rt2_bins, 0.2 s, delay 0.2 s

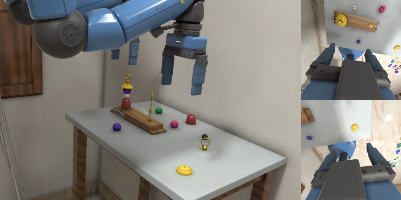R 447 -251 235, 0 0 -100, 0 -100 0, 94. L 521 104 236, 0 0 -100, 0 -100 0, 94. Base. Camera -104 -770 411, 63 72 -28, 77 -64 9

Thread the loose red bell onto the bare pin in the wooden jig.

0 128 128 128 128 128 128 0 128 128 128 128 128 128 0 152 111 128
